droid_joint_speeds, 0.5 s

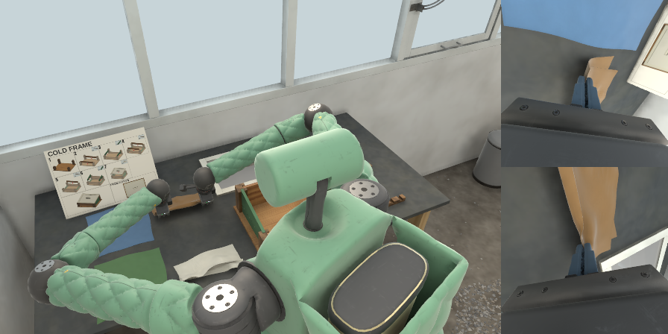R joints 85 41 -107 110 54 -75 10, 772 -162 46, 37 -14 -92, 86 -33 40, 2. L joints 76 30 -94 98 -123 66 -37, 839 5 47, 37 -15 -92, 85 -33 40, 2. Torso joints 700. Base. Camera -295 489 1235, 58 -51 -63, -67 -74 -3

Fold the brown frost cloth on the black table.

[-0.06, -0.03, -0.06, 0.12, -0.32, -0.10, 0.22, 1.00, -0.09, 0.10, -0.02, 0.17, -0.32, -0.10, 0.19, 1.00, 0.000, 0.000, 0.000, 0.000]
